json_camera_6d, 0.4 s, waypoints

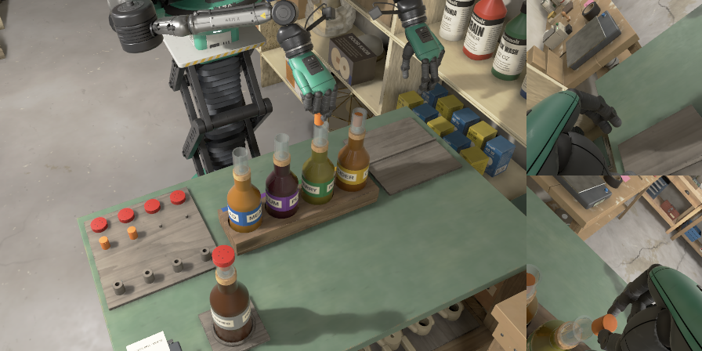R 122 -138 1145, 2 70 71, 58 57 -58, 6, tips 16 32 124, 15 62 126, 6 44 68, -10 42 61, -22 40 55. L 381 -238 1319, 2 70 71, -48 -62 63, 53, tips 15 -13 124, 24 -80 126, 7 -81 125, -10 -40 66, -22 -40 59. Base. Camera 1043, -3 -70 -71
{"right": {"position": [0.122, -0.138, 1.145], "rotation": [0.817, -0.426, 0.388, 0.576, 0.574, -0.582], "gripper": 0.006, "thumb": [0.016, 0.032, 0.124], "index": [0.015, 0.062, 0.126], "middle": [0.006, 0.044, 0.068], "ring": [-0.010, 0.042, 0.061], "little": [-0.022, 0.040, 0.055]}, "left": {"position": [0.381, -0.238, 1.319], "rotation": [-0.879, 0.352, -0.321, -0.476, -0.617, 0.627], "gripper": 0.053, "thumb": [0.015, -0.013, 0.124], "index": [0.024, -0.080, 0.126], "middle": [0.007, -0.081, 0.125], "ring": [-0.010, -0.040, 0.066], "little": [-0.022, -0.040, 0.059]}, "base": [0.000, 0.000, 0.000]}

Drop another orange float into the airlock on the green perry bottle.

{"right": {"position": [0.126, -0.138, 1.154], "rotation": [0.818, -0.422, 0.391, 0.575, 0.564, -0.592], "gripper": 0.000, "thumb": [0.016, 0.037, 0.123], "index": [0.016, 0.057, 0.124], "middle": [0.006, 0.044, 0.068], "ring": [-0.010, 0.042, 0.060], "little": [-0.022, 0.040, 0.055]}, "left": {"position": [0.381, -0.238, 1.319], "rotation": [-0.879, 0.352, -0.321, -0.476, -0.618, 0.626], "gripper": 0.053, "thumb": [0.015, -0.013, 0.124], "index": [0.024, -0.081, 0.126], "middle": [0.007, -0.081, 0.125], "ring": [-0.010, -0.040, 0.066], "little": [-0.022, -0.040, 0.059]}, "base": [0.000, 0.000, 0.000]}
